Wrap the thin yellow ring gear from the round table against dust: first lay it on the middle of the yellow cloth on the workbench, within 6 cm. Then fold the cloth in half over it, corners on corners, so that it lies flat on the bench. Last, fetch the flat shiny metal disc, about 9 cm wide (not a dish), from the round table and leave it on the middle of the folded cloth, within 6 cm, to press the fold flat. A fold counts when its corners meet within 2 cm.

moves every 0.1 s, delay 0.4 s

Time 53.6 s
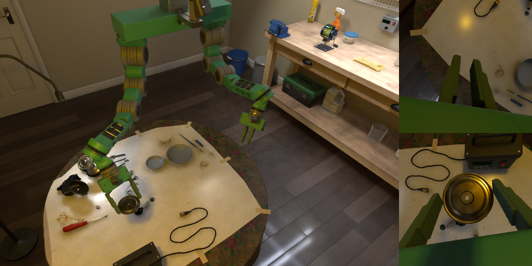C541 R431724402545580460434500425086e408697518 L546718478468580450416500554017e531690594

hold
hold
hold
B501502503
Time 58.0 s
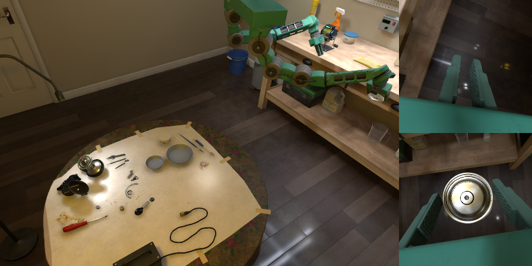C541 R757719588546580540565500424086e640689592 L715719711537580453423499437017e600690732

B556507579
B557508580
B554508577
B551507572
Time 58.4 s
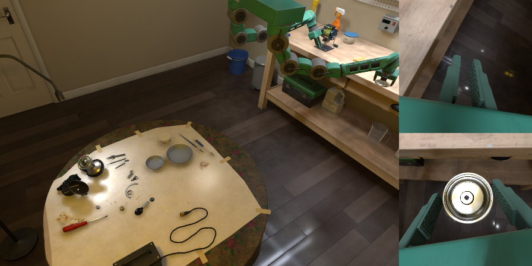C541 R786718630538580547578500437086e667689612 L723718744545580461435500424017e605690743

B545506565
B539504555
B530503543
B521502529
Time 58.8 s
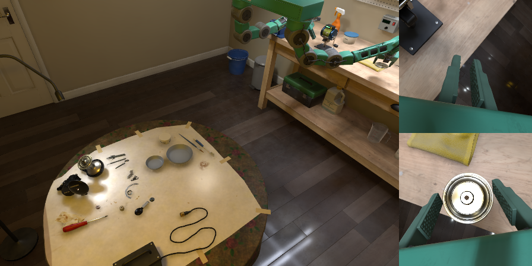C541 R811718690526580554590500456086e699689645 L725718787553580472454500411017e610690759

B510501515
hold
hold
hold
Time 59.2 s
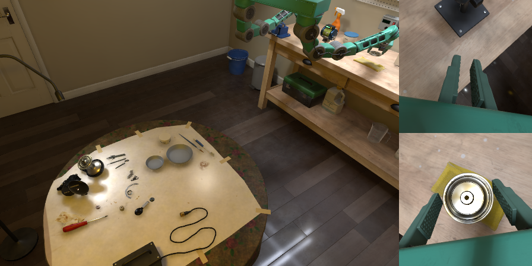C541 R820718731518580558595500470086e717689673 L720718814557580480467500406017e610690771

hold
hold
hold
hold
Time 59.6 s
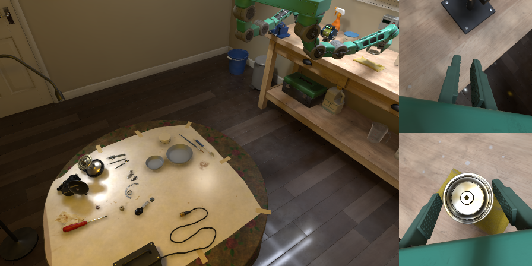C541 R820718734517580558596500471086e719689677 L719718816557580481468499405017e610690773

R502509497
R504519494
R505534490
R506541489500501500500
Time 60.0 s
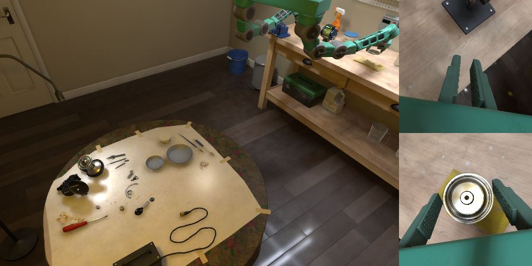C541 R820718735517580558596500471086e719689677 L719718816557580481468500405017e610690773

R504541491
R503532495
R502516499
R501507500
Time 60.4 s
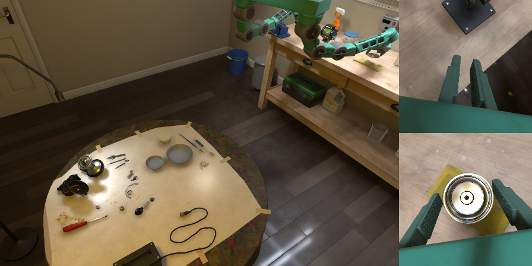C541 R822726732517580558596500471086e719691676 L719718816557580481468500405017e610690773

hold
hold
hold
R500500500
